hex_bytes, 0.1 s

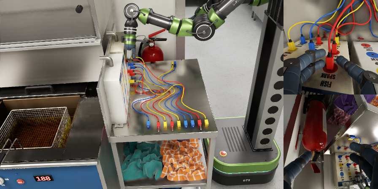R 240 735 1618, -62 73 -28, 42 0 -91, 71, tips 0 -45 145, 12 44 147, -12 44 147. L -118 693 1236, -9 98 19, -14 17 -97, 20, tips 0 19 145, 12 -18 147, -12 -18 147. Base. Camera 878, -5 60 80, 100 9 0

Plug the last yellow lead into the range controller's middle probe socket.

8008008008008008006E180080080080080080080080080089F75579180880A8C9D92800800800800800800800800800800800800
